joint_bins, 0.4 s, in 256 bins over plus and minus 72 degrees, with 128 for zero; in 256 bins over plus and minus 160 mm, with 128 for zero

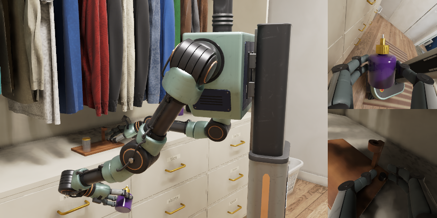R joints 5 14 89 26 -26 56, 667 -309 840, 93 9 -37, 22 -91 34, 24, tips 0 -21 145, 12 19 146, -12 20 146. L joints 26 -4 42 46 -102 0, 416 22 708, -48 -72 -51, -84 20 50, 53, tips 0 34 145, 12 -36 147, -12 -36 146. Torso joints 695. Base. Camera -173 1046 1298, 37 -91 -20, -92 -38 0

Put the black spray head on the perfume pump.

128 128 128 128 128 128 51 128 127 129 128 131 129 128 129 129 128 128 128 128 128 128 77 128 128 128 128 128 128 128 128 128 128 128 128 128
